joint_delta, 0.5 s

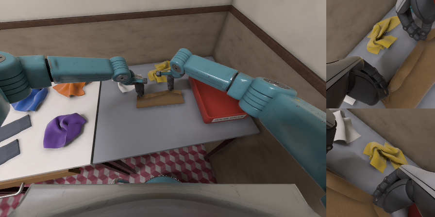R joints 73 10 -77 64 47 -69 53, 596 -40 49, -22 4 -97, 97 5 -22, 0, tips 15 42 123, 21 54 124, 4 53 124. L joints 90 28 -109 84 62 -50 69, 561 115 44, -21 -9 -97, -98 7 21, 0, tips 15 -41 122, 21 -55 124, 4 -56 124. Torso joints 294. Base. Head 0 57. Camera 143 0 555, 54 0 -84, 0 -100 0

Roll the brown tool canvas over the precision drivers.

R502491499482502502492501t501506498i500495498m500499500 L499499500497500501498500t501494498i499504499m500500500 B500500500
